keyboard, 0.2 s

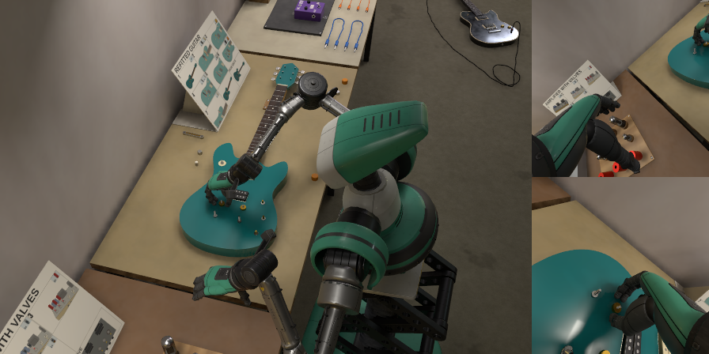R -186 1342 1126, 0 100 2, -94 -1 35, 28, tips 16 24 124, 23 67 126, 6 68 125, -10 41 61, -22 40 55. L -132 1142 667, 0 100 0, 93 0 -36, 96, tips 15 12 123, 21 -106 124, 4 -106 125, -13 -107 122, -28 -104 102. Base. Camera 1400, -2 74 68, 100 3 0

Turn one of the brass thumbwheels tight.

R> f1 s1 q24 z3 ring 0 1 -1 little -1 1 0
